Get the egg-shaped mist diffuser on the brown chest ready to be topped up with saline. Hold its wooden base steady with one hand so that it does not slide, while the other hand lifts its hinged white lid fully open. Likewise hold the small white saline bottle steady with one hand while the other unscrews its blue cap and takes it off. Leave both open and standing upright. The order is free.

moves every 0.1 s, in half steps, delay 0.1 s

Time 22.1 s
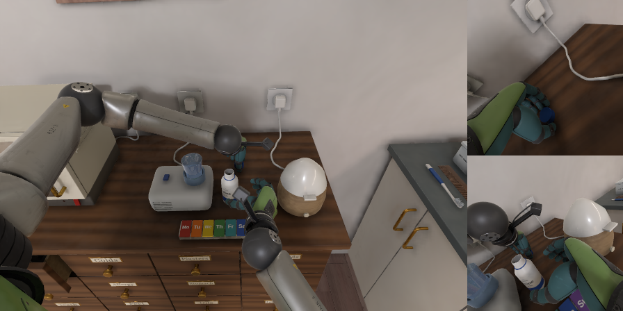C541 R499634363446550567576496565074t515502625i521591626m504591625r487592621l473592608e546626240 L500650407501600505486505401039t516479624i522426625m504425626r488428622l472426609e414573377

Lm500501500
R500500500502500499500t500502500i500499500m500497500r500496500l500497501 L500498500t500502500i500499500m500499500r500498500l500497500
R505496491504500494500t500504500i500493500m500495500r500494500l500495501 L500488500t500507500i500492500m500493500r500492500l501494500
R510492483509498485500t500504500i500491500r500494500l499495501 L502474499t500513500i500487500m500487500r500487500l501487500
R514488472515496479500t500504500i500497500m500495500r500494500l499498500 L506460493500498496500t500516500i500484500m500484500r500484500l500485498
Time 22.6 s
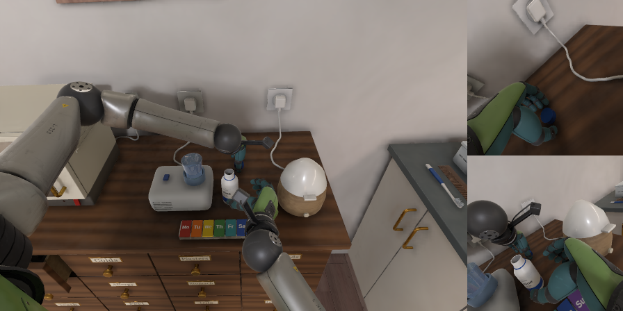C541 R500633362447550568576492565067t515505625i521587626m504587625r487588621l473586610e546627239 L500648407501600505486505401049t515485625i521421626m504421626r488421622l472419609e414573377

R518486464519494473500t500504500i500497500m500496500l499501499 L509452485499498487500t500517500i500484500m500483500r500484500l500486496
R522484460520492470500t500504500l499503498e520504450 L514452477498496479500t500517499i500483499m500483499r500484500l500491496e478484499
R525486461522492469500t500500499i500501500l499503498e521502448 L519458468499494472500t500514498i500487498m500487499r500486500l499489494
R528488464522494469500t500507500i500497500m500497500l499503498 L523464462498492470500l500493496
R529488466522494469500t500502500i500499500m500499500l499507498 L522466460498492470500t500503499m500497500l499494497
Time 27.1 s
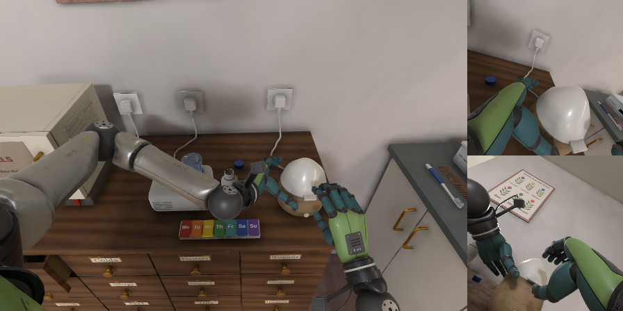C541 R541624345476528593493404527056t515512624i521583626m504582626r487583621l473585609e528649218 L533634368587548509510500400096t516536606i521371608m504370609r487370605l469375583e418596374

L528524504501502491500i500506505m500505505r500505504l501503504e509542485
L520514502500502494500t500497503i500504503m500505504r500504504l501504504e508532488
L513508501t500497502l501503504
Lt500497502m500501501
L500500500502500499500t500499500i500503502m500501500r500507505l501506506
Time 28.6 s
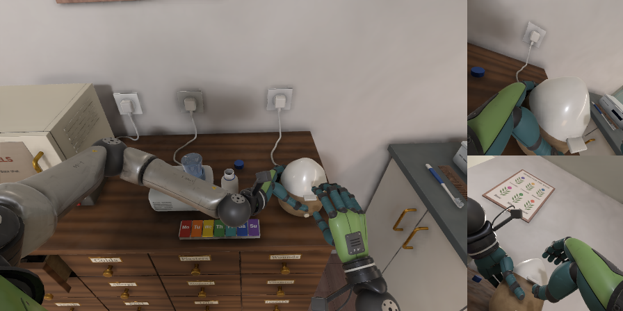C541 R541624345476528593493404527056t515512624i521583626m504582626r487583621l473585609e528649218 L539639369590542507508500400096t515522617i521386619m504385619r488388619l472392600e420606370

Lt500497501i500504502m500502501r500503501
Lt501497501i500505502m500502501l500502501
Lt501497501l500502501
Lm500502501l500501501
hold
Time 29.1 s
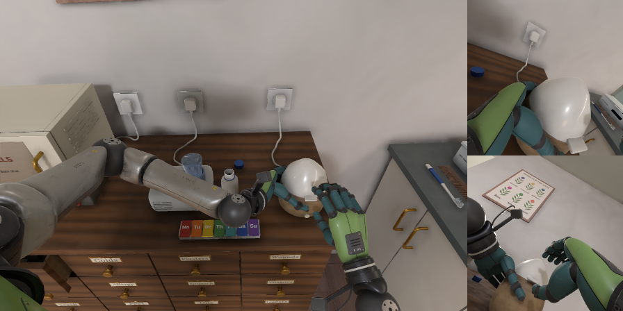C541 R541624345476528593493404527056t515512624i521583626m504582626r487583621l473585609e528649218 L539639369590542507508501400096t515521618i521387620m504387621r488389620l472395601e420606370

hold
hold
R499502513
R499504529500502500500
R496504536
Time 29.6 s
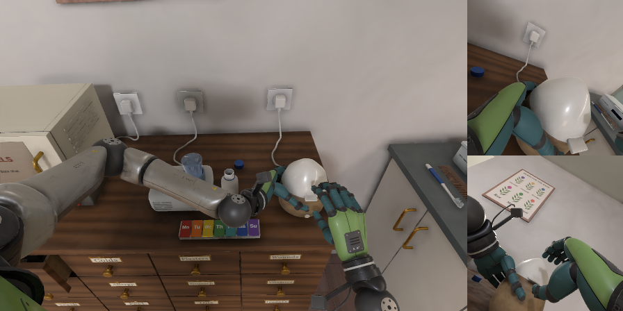C541 R541624347476527593493404527056t515512624i521583626m504582626r487583621l473585609e528649219 L539639369590542507508501400096t515521618i521388620m504387621r488389620l472395601e420606370

R495502535500502500500
R497500525500502500500
R498494516
R499484509497500499500
R500474504493500499500
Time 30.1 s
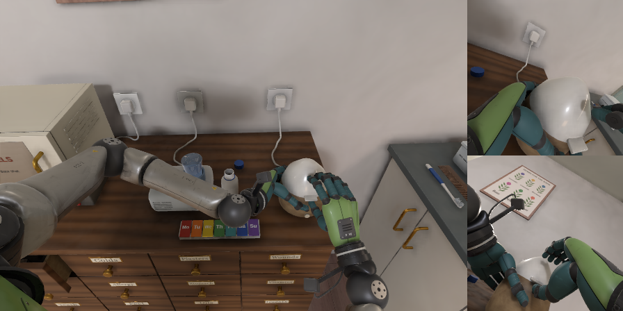C541 R541623354478528593494404527056t515511624i521583626m504582626r487583621l473585609e527648226 L539639369590542507508501400096t515521618i521388620m504387621r488389620l472395601e420606370

R500462506488500498500
R498452512485500495500
R498442520482500494500e582438500
R496434528481500495500e597408509
R493430540479500496500t500501500
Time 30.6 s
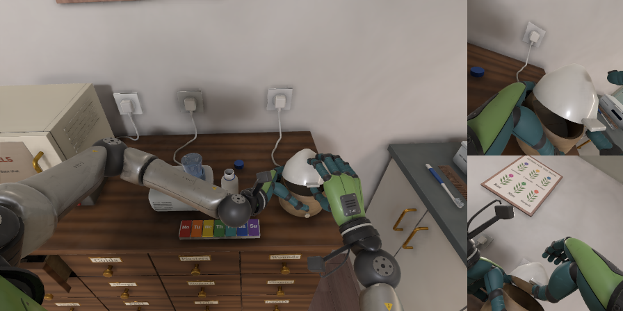C541 R540610358479542588490409541057t515511624i521583626m504582626r487583621l473585609e548632226 L539639369590542507508500400096t515521618i521388620m504387621r488389620l472395601e420606370

R495430550476500495500
R497436560476500495500 Lt499497501i499504502
R498442568474500496500
R496454573474500496500
R498460577475500493500t500502500e484380580
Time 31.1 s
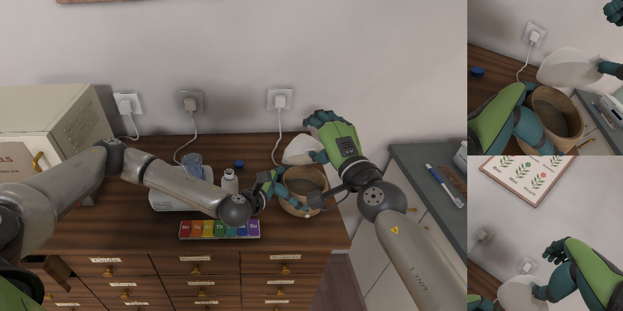C541 R539596373481560577486420559057t515511624i521583626m504582626r487583621l473585609e565596236 L539639369590542507508501400096t515521618i521387620m504387621r487389620l472395601e420606370

R495472576475500493500e464420580
R496482573478500494500e453448580
R497494564481500495500e450468571
R497500551486502497500
R498500538490502498500t501500500
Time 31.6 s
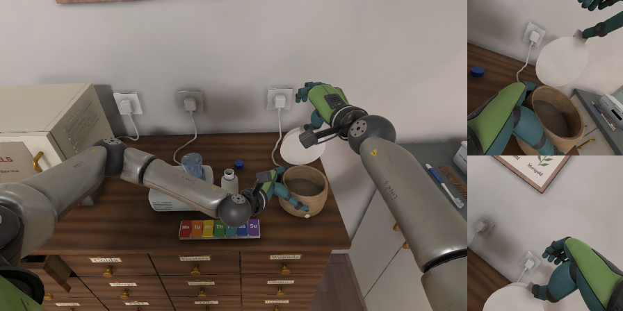C541 R539592391484576563482435574056t515512624i521583626m504582626r487583621l473585609e555576257 L539639369590542507508501400096t515521618i521387620m504387621r487389620l472395601e420606370

R499502524495500498500t500499500
R499502513497500499500
hold
hold
hold
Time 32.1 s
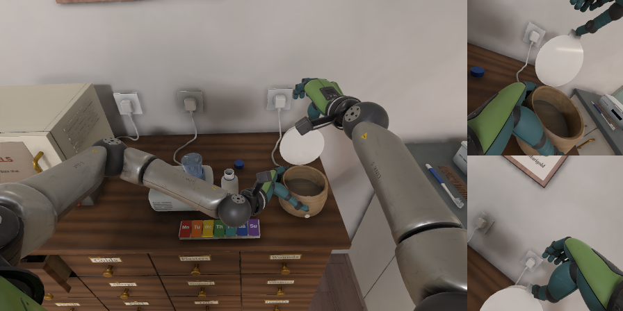C541 R538592395485578560482438576056t515511624i521583626m504582626r487583621l473585609e549575264 L539639369590542507508501400096t515521618i521387620m504387621r487389620l472395601e420606370

hold
R500498489 Lt499498501i500502501m500501500
R501496478 Lt500499500i500501500m500501500r500501500
R503492466 Lt500501499i500499499m500499499r500499499l500499499
R505488459 Lt500502499i500498499m500498499r500498499l500498499
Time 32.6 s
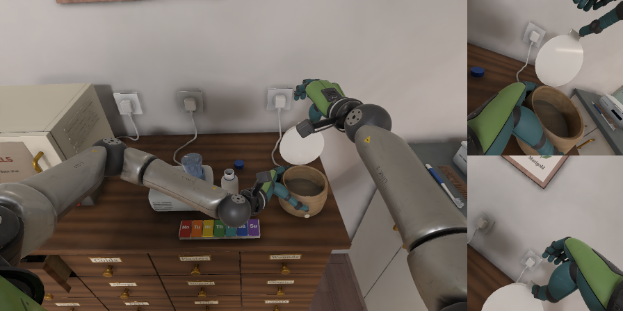C541 R539592392486578561482438576057t515511624i521583626m504582626r487583621l473585609e552573262 L539639369590542507508501400096t515521618i521387620m504387621r487389620l472395601e420606370

R506484456 Lt501503498i500498498m500497498r500497499l500497498
R506482456 Lt500503498i500497498m500497498r500497498l500497498
R504480457 L494496500499498503500t499508495i500491493m500492494r500493495l500492493
R506478456 L485490500499496503500t500511492i500486490m500487490r500485488l498483484e488506498
R506478458 L476480499498494505500i500488490m500488491r500487490e481510497
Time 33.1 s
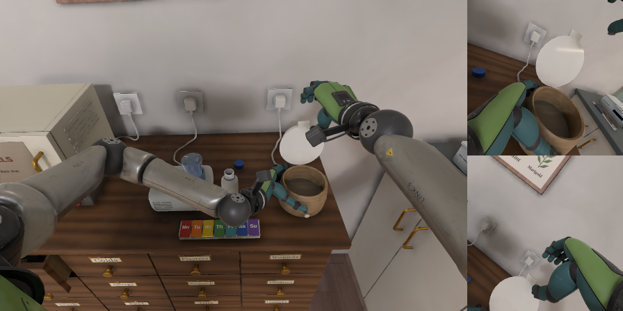C541 R540587380486578561482438576057t515511624i521583626m504582626r487583621l473585609e560566250 L538638369590543508509500400096t515529613i521379614m504380616r487382615l472388597e420606370

R506478458 L468470502498490510500i500494495e480510498
R506476458e515464459 L466458508498488512500t500502498i500498498r500496496l499496495e485500500
R507476460e512460460 L466450512496486512500e490486506
R507476460e510462461 L470444517496486512500
R507478460e508466462 L473442518497486514500
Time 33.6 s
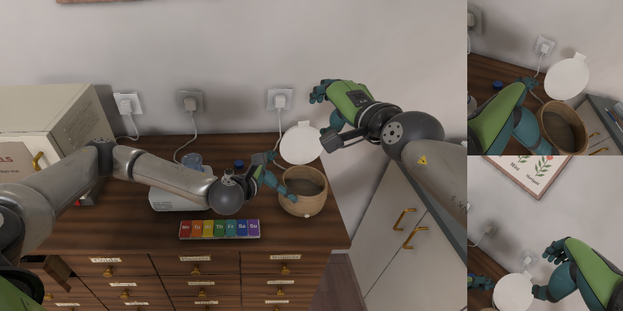C541 R542581369486578561482438576057t515511624i521583626m504582626r487583621l473585609e565556239 L529628371584552516519499402096t515536607i521370607m504370608r487370605l469375584e415606370

R505482470e505476472 L475442519497486514500
R503488481e503484481 L478442520497486514500
R502494490e501492491 L483456516498488512500
L491470510499492507500
L496486506
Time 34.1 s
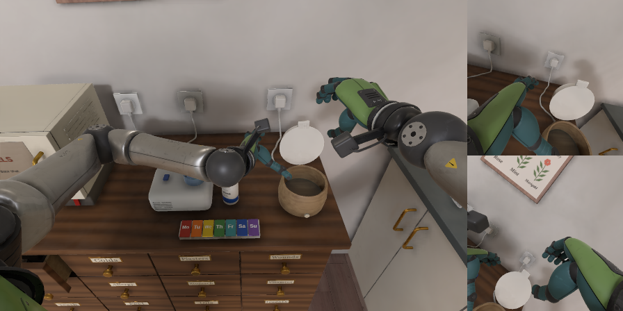C541 R544577363486578560482438576057t515511624i521583626m504582626r487583621l473585609e566550232 L523615376575562524531500405096t515536607i521370607m504370608r487369604l469375583e417598373

R499500503
hold
hold
hold
hold
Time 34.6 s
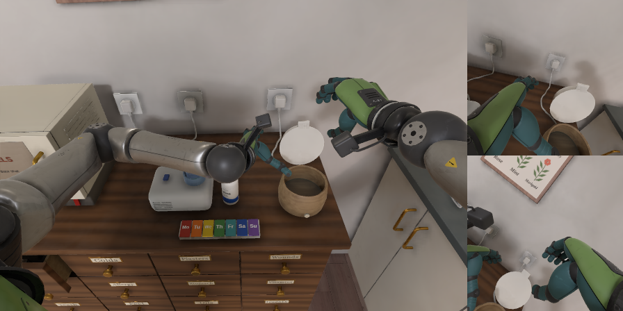C541 R544577363485578560482438576057t515511624i521583626m504582626r487583621l473585609e566550232 L523613377574562525531500405096t515536607i521370607m504370608r487369604l469375583e418597373

hold
hold
hold
hold
hold
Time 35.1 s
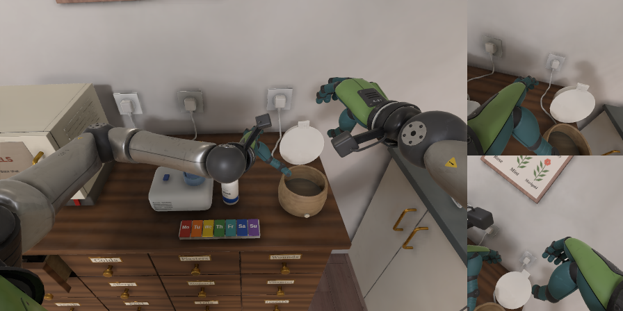C541 R544577363485578560482438576057t515511624i521583626m504582626r487583621l473585609e566550232 L523613377574562525531500405096t515536607i521370607m504370608r487369604l469375583e418597373

done
